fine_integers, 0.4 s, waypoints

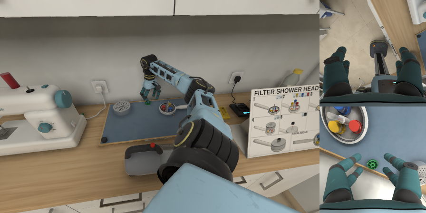R 412 -615 79, 0 0 -100, 45 89 0, 48, tips 19 -32 131, 19 32 131, -19 32 131, -19 -32 131. L 518 147 431, 0 0 -100, 0 -100 0, 112, tips 19 66 131, 19 -66 131, -19 -66 131, -19 66 131. Base. Head -64 40. Camera 91 -79 532, 33 -69 -64, -90 -44 0
41187,-61480,7852,7214,30532,51,4817,1856,-3231,13125,1857,3206,13084,-1857,3225,13074,-1857,-3219,13076,51805,14690,43127,-31405,-9,21,11170,1857,6608,13105,1857,-6610,13103,-1857,-6608,13104,-1857,6612,13102,0,0,0,-11170,6955

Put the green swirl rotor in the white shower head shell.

43105,-62403,2392,7121,30135,-168,4783,1856,-3223,13150,1857,3225,13082,-1857,3256,13078,-1857,-3247,13080,51812,14682,43115,-31413,-7,10,11170,1857,6608,13105,1857,-6610,13103,-1857,-6609,13104,-1857,6612,13102,11,-12,3,-11149,6950
